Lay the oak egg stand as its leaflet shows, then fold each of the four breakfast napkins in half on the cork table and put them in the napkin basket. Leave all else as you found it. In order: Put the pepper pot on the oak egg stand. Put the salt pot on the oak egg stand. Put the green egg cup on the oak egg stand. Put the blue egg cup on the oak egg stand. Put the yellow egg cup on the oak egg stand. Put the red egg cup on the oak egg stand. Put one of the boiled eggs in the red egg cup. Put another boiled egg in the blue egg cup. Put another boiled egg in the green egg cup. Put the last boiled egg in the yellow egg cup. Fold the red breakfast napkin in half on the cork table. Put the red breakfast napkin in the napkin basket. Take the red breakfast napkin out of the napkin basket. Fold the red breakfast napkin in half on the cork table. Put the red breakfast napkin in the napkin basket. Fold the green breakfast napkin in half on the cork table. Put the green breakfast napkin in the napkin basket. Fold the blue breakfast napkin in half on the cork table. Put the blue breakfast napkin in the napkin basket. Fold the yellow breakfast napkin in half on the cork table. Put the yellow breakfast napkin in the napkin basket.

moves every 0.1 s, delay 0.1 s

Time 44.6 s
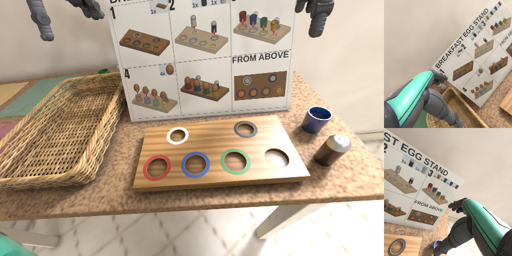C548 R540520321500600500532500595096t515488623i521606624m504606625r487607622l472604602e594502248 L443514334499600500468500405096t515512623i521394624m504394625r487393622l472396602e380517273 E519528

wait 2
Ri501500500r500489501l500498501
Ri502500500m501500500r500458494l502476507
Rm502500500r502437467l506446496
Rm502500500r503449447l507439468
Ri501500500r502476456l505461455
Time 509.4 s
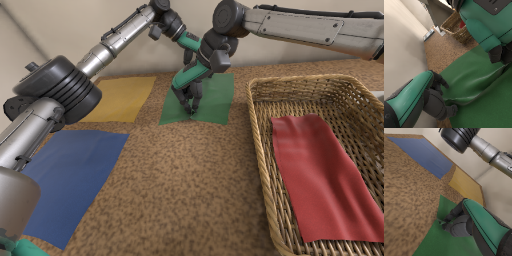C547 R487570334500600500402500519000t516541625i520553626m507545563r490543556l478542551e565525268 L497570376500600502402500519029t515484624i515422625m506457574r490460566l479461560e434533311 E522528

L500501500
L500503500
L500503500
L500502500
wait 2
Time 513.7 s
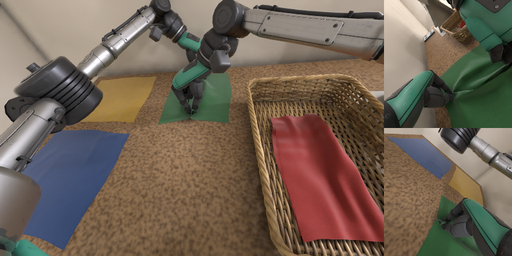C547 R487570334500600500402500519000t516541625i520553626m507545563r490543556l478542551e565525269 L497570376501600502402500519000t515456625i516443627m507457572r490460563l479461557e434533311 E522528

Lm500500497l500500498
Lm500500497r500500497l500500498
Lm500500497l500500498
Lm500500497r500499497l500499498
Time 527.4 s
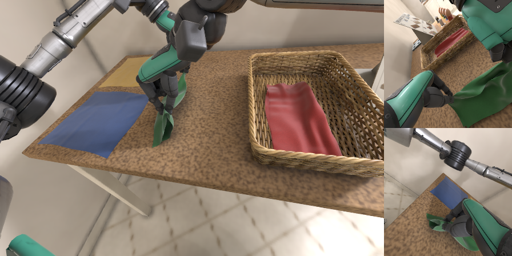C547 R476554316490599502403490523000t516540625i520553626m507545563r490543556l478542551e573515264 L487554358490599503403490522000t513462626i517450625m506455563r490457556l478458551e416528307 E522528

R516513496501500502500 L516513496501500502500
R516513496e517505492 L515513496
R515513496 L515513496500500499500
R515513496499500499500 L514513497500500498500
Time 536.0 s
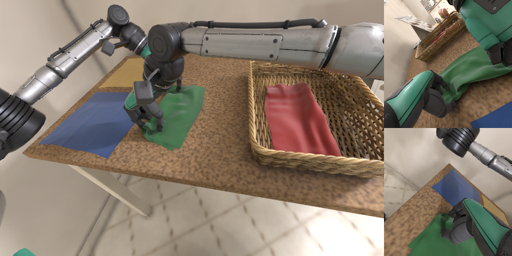C547 R461570320501600500403501522010t515529624i515564625m507543574r490540566l478539559e554521270 L471571362501600500403501522016t515475624i515431625m507457575r490459567l479461560e405537301 E522528

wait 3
R500501499
hold
hold
R501502500500500501500 L500501499500500501500
R501502500500500502500i500501501
L501501500500500501500
hold
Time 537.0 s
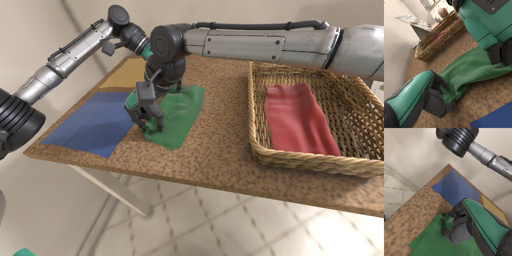C547 R461570320500600500403500522010t515529624i515565625m507543574r490540566l478539559e555522270 L471571362501600500403501522016t515475624i515432625m507457575r490459567l479461560e405537302 E522528

L500501500
Ri499501500 Li499500501
Rt500502501i500496500
R499502500t500504500i500493500 L498501500500500501500
R497503500500500501500t501505500i501493500 L497501501
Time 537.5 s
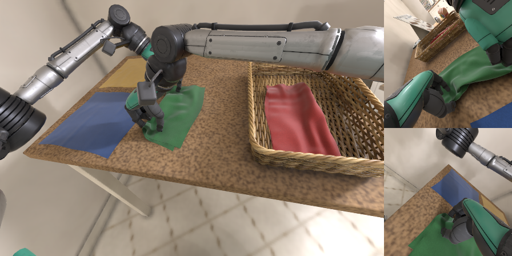C547 R461570320499600500403499522009t515529624i515564626m507543574r490540566l478539559e555522271 L472571362500600500403500522015t515475624i515433626m507457575r490459567l479461560e405537302 E522528

R496503500t500507499i501492499 L496501502i500499500
R496503501t500502499i501492499 L496502502
R496503501 L496502501
R496503501i501495500 L495502501
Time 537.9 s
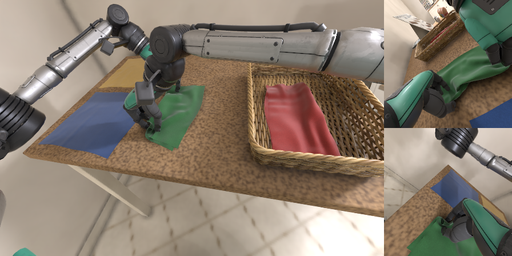C547 R460570321498600500403498523003t514531625i516555626m507543574r490540566l478539559e554523271 L470571362500600500403500522017t515475624i515430626m507457575r490459567l479461560e404537302 E522528

R496503501t501501500i501495499 L495502501i500502499
R496503501 L495502502i500503499
L495501502i500503499
Rt501508498i500497499r500500499 L496501501
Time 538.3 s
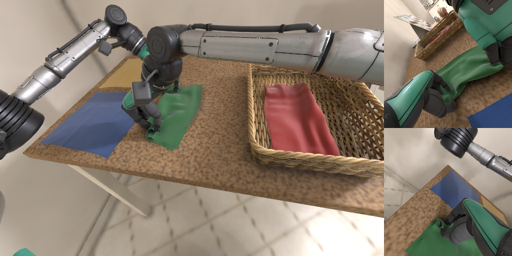C547 R459570321499600500403499523004t514527625i517549625m507543574r490540566l478539559e553523271 L469571362500600500403500522016t515475624i515431625m507457575r490459567l479461560e404537301 E522528

R498503500t501513497i501493498m500500497r500500497l501501498 L497501501i500502500
Rt501516496i501491496
Rt501513497i501491496m500500497r500500497l501501497
Rt502514497i502491496m500500497r500500497
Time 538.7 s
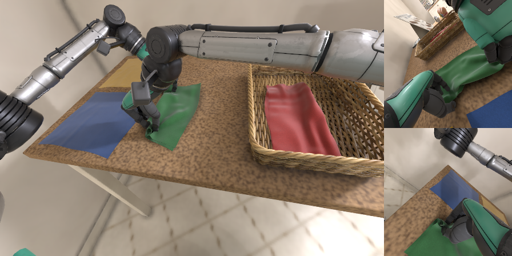C547 R459570321499600500403499523000t515532624i518546624m507543571r490540564l479540558e553523271 L468571363500600500403500522016t515475624i515431625m507457575r490459567l479461560e404537301 E522528

Rm500500497l500500498 Li501502500
Rm500500497r500500497l500500498
Rt501514496i500490495m500500497l500500498
Rm500500497r500501497l500501498
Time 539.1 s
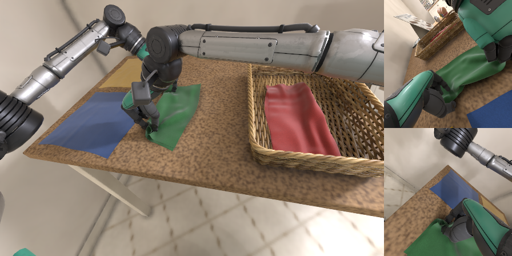C547 R459570321498600500403498523000t515533624i519547624m507543568r490540560l479540555e553523271 L468571363500600500403500522016t515475624i515432625m507457575r490459567l479461560e404537301 E522528

Rm500500497r500501497l500501498
Rm500500497l500501498
Rm500501498r500501498l500501498
Li500501500
